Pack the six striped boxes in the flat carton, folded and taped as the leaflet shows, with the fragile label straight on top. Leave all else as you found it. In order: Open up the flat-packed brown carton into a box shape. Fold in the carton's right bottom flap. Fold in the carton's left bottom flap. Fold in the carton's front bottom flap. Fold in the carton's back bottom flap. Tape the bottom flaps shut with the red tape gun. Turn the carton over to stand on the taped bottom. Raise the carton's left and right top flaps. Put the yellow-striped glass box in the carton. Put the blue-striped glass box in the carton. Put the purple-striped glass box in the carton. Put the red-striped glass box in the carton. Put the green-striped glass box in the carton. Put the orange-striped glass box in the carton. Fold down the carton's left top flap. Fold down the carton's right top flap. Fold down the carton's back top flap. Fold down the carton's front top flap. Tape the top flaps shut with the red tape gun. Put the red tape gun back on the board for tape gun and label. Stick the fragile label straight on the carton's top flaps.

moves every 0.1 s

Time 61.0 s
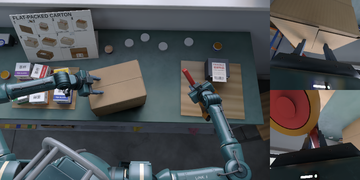C572 R579771343489581558418526449022e590702240 L465757340563576516476500597060e363698304

R486483509510515504500
R486482509510515503500
R486482509511515503500
R485481509511515503500
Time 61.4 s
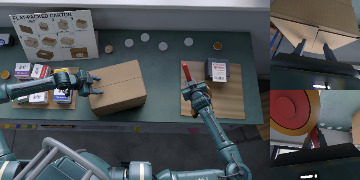C572 R572762348501568573407527476022e591702238 L465757340563576516476500597060e363698304

R484481508511514503500
R484481509512513502500
R481479510513512503500
R477476511515509504500
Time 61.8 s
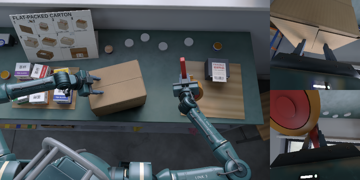C572 R565755351511556582403526496022e590702241 L465757340563576516476500597060e363698304

R472473511516506504500e499499515
R470472511517503504500e498498517
R468471511517500504500e497499516
R469473510516497505500e497501514
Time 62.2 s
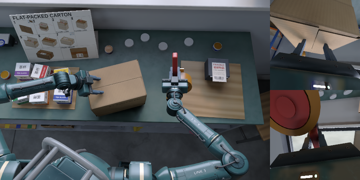C572 R551742356512532594402517507022e589701247 L465757340563576516476500597060e363698304

R471476508513493506500e497501509
R471478507512489506500
R472479506511487506500
R473480506510486506500
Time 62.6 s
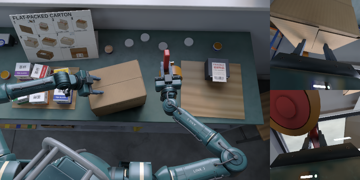C572 R538733359494515599400507493022e589702250 L465757340563576516476500597060e363698304

R474480506510487506500
R476482505509488505500
R482486504507490504500
R489492502505494502500
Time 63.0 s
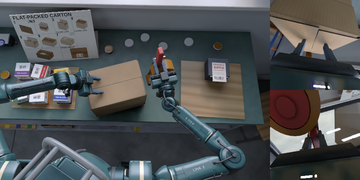C572 R530726361478503598402501478022e588703252 L465757340563576516476500597060e363698304

R494496501502497501500
R498498500501499500500
hold
R501500500
hold
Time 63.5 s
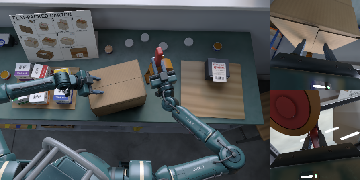C572 R528725361475500597403500475022e588704252 L465757340563576516476500597060e363698304

R498500500
R494499499501500500500
R490499499501499501500
R488499498501498501500
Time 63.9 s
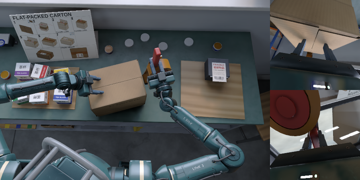C572 R525725360475499597403500475022e588704253 L465757340563576516476500597060e363698304

R489499498
R492498499501499500500
R495497499
R497494499
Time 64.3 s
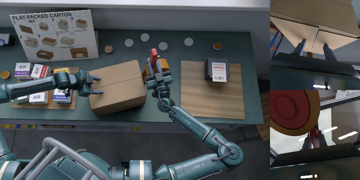C572 R523725360474498597403502474022e587704254 L465757340563576516476500597060e363698304

R497489499
R497485500
R498481500
R499480500e501492498
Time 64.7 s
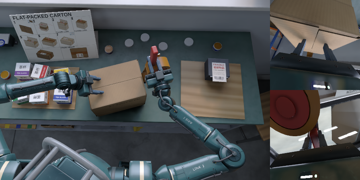C572 R523719360474499597403502474022e588703253 L465757340563576516476500597060e363698304

R498479499
R497480499
R493484498
R489488498500500501500
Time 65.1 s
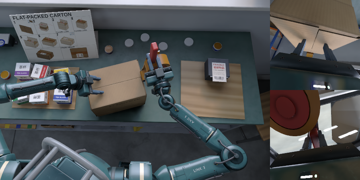C572 R521711359474498596404501474022e588700253 L465757340563576516476500597060e363698304

R486494497501500499500
R485499497
R483501496501500498500
R481502495501500497500
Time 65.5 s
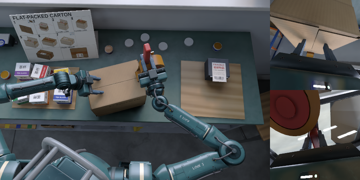C572 R516711358474498597403502474022e587700257 L465757340563576516476500597060e363698304

R479503495500500497500e495497515 Le502502500
R479503495500500497500e495496515
R483503496e496498512
R489503498e496500509
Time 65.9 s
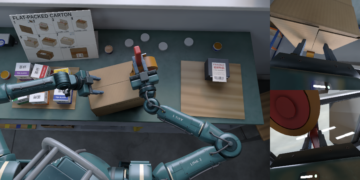C572 R507710355474498597404506474022e585699263 L465757340563576516476500597060e363698304

R495503499e499500504
hold
R500503501
hold
L500504500500500501540
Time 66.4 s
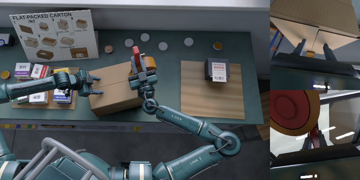C572 R506710355474498596404506474022e584699264 L465757340563576516476500597060e363698304

L500500501499500501540
L499495503499500501540
R500503500500500499500 L497489512500500501537
L493486523500499502500
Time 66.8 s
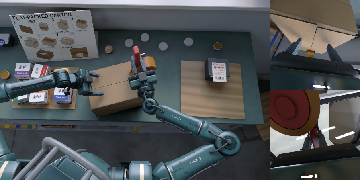C572 R506710355474497596404506474022e584699264 L464755342562577516476500597091e363697304

L489490534499499503500
L487496541499500504500
L486500543499500503500
L487502540499499503500e515505506
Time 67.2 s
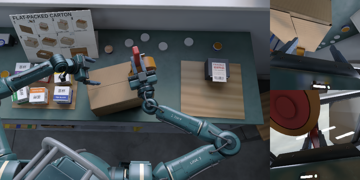C572 R506710355474497596404506474022e584699264 L459752358558580515475500597110e367699306

L489506532500499503500e515503505
L493509521500499502500
L497512511
L499512504
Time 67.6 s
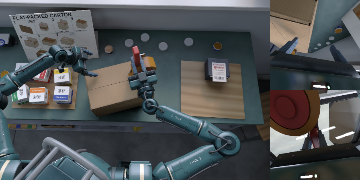C572 R506710355474497596404506474022e584699264 L456755368556582515474500597110e372701308

R496503499 L500510501
R490503498500500498500 L500506500
R481503496500500497500e491496517 L500506500
R474503494500500496500
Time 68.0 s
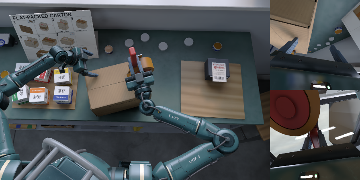C572 R501710354474498596404509474022e582699268 L456757369556581515474501597110e372703308

R470502493500500495500
R468502493501499495500
R466502493502499494500
R466503492502500492500e475494532
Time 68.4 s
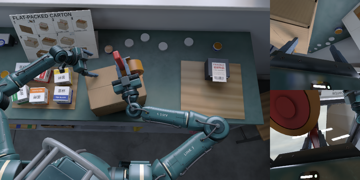C572 R488710350473498596405517474022e575698279 L456757369556581514474501597110e372703308

R467505492502500489500
R467507492503500486500
R467509492504500483500
R467512493503500483500e464494528
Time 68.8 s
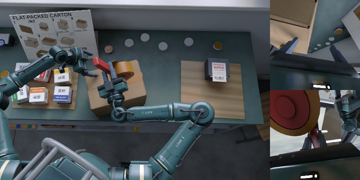C572 R474711346473497596411538476022e563695292 L456757369556581514474501597110e372702308

R468514494503500483500e464495525
R469516493503500483500e462498523
R470519494503500484500e461501521
R470520494503500484500e460501519
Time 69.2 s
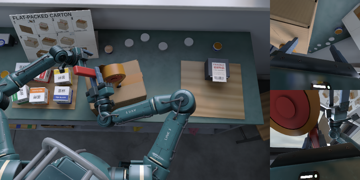C572 R462715343473498596423560479022e546692302 L456757369556581514474501596110e372702308

R472522494503500485500e462503516
R473523494503500485500e462506513
R474525494503500485500e463506511
R475526495502500486500e462509508
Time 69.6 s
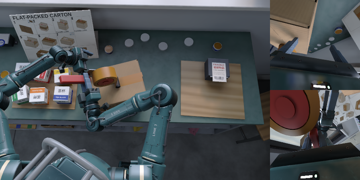C572 R449724340472498596445583486022e529693308 L456757369556581514474501597110e372703308

R476526495502500487500e464511506
R476525494502500488500e467510505
R474519494500500493500e469511503
R472513494499500498500e469512501
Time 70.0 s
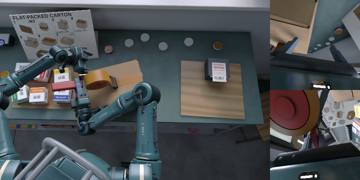C572 R439732337473499596464593491022e514696310 L456757369556581514474501597110e372703308

R469508493499500501500e470512500
R467505493498500503500e469511498
R466504492
R466503492
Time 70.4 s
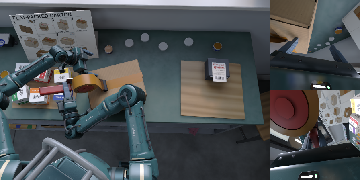C572 R427734334473499596467594492022e501699309 L456757369556581514474501597110e372703308

R468502492
R471503493
R478503495
R486503497
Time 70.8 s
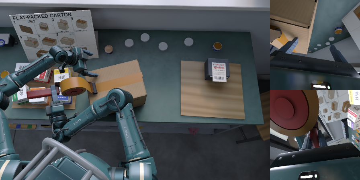C572 R413734330473498596467594492022e490703306 L456757369556581514474501597110e372703308

R493502500e498508499
Re501507500
R500502501
hold
